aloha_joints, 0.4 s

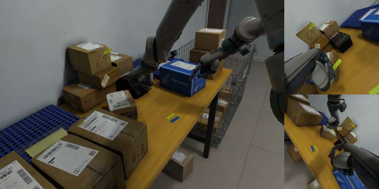R joints 110 -1 59 69 -31 -38 -16, 549 199 147, 1 4 -100, 28 96 4, 0, tips 33 78 94, 29 110 116, 5 29 74, -8 26 69, -19 29 64. L joints 147 10 -27 110 -33 1 50, 526 453 129, 4 -5 -100, -75 -66 0, 0, tips 18 -40 102, 20 -54 102, 7 -33 75, -12 -49 116, -16 -31 62. Torso joints 747. Camera -142 445 496, 87 2 -50, -1 -100 -6
[2.561, 0.169, -0.473, 1.917, -0.575, 0.009, 0.875, 0.00, 0.018, -0.040, 0.102, 0.020, -0.054, 0.102, 0.007, -0.033, 0.075, -0.012, -0.049, 0.116, -0.016, -0.031, 0.062, 1.922, -0.023, 1.022, 1.211, -0.538, -0.661, -0.286, 0.00, 0.033, 0.078, 0.094, 0.029, 0.110, 0.116, 0.005, 0.029, 0.074, -0.008, 0.026, 0.069, -0.019, 0.029, 0.064, 0.747]

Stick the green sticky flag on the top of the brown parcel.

[2.461, 0.333, -0.500, 1.680, -0.614, -0.112, 0.796, 0.00, 0.018, -0.040, 0.102, 0.020, -0.053, 0.102, 0.007, -0.033, 0.076, -0.012, -0.049, 0.116, -0.016, -0.031, 0.062, 2.132, 0.063, 0.963, 1.416, -0.513, -0.638, -0.130, 0.00, 0.033, 0.078, 0.094, 0.029, 0.110, 0.115, 0.005, 0.028, 0.074, -0.008, 0.025, 0.070, -0.018, 0.029, 0.064, 0.747]
